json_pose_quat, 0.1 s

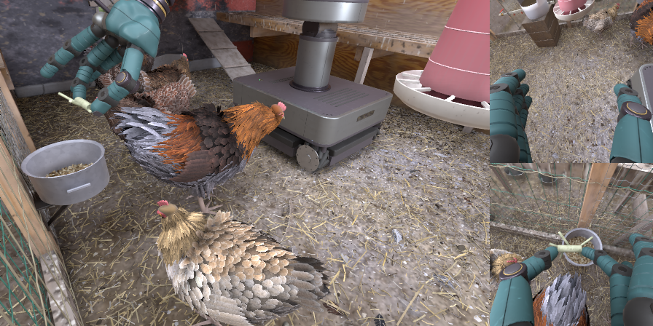R 141 -999 456, 10 -70 -71, -98 -20 6, 55, tips 0 -47 232, 37 138 225, 0 37 234, -37 138 225. L 618 36 582, 26 -75 -61, -96 -14 -23, 202, tips 0 120 232, 37 -117 235, 0 -117 235, -37 -117 235. Camera 806 -1110 675, -63 55 -55, 64 77 4
{"right": {"position": [0.141, -0.999, 0.456], "rotation": [0.264, 0.722, -0.576, 0.278], "gripper": 0.055, "thumb": [0.000, -0.047, 0.232], "index": [0.037, 0.138, 0.225], "middle": [0.000, 0.037, 0.234], "ring": [-0.037, 0.138, 0.225]}, "left": {"position": [0.618, 0.036, 0.582], "rotation": [0.199, 0.647, -0.623, 0.392], "gripper": 0.202, "thumb": [0.000, 0.120, 0.232], "index": [0.037, -0.117, 0.235], "middle": [0.000, -0.117, 0.235], "ring": [-0.037, -0.117, 0.235]}}

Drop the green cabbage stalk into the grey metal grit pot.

{"right": {"position": [0.112, -1.012, 0.452], "rotation": [0.257, 0.695, -0.612, 0.277], "gripper": 0.040, "thumb": [0.000, -0.043, 0.231], "middle": [0.000, 0.033, 0.234]}, "left": {"rotation": [0.199, 0.646, -0.623, 0.393], "index": [0.037, -0.117, 0.234], "middle": [0.000, -0.117, 0.234], "ring": [-0.037, -0.117, 0.234]}}
